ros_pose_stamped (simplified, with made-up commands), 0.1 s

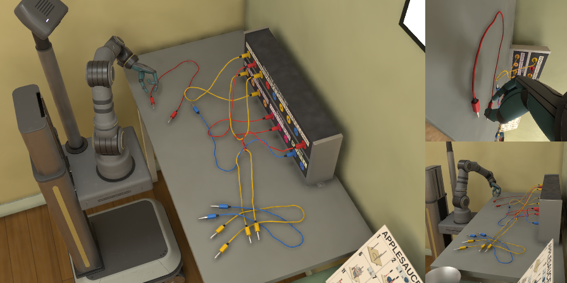R 274 207 49, -9 -72 -69, 99 -12 0, 11, tips 13 23 104, 13 57 105, 5 37 61. Base. Camera 3 -1335 1580, 20 61 -77, 94 -34 -2
pose: {position: {x: 0.2739, y: 0.2071, z: 0.0487}, orientation: {x: 0.689, y: 0.609, z: -0.294, w: 0.260}}
gripper: {position: 0.0109}
thumb: {thumb_x: 0.0128, thumb_y: 0.0233, thumb_z: 0.1041}
index: {index_x: 0.0132, index_y: 0.0566, index_z: 0.1048}
middle: {middle_x: 0.0052, middle_y: 0.0369, middle_z: 0.0615}
base: {forward: 0.0000, left: 0.0000, turn_left: 0.000}

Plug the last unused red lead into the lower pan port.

pose: {position: {x: 0.2722, y: 0.1898, z: 0.0257}, orientation: {x: 0.688, y: 0.610, z: -0.293, w: 0.260}}
gripper: {position: 0.0144}
thumb: {thumb_x: 0.0128, thumb_y: 0.0196, thumb_z: 0.1050}
index: {index_x: 0.0131, index_y: 0.0582, index_z: 0.1056}
middle: {middle_x: 0.0056, middle_y: 0.0369, middle_z: 0.0620}
base: {forward: 0.0001, left: 0.0000, turn_left: 0.000}
